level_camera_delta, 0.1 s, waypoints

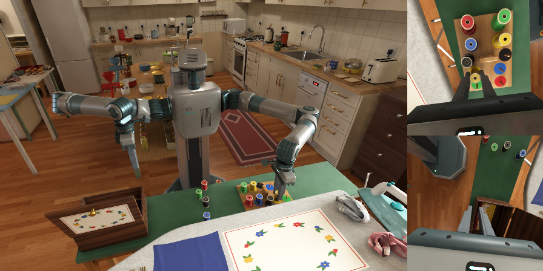R -307 597 725, 1 100 0, 29 0 -96, 20. L 320 789 714, 0 100 0, -15 0 99, 28. Base. Camera 1633, -2 54 84, 100 3 0

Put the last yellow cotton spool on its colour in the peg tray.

R499500500500501499500 L500503500500500500511 B500500500
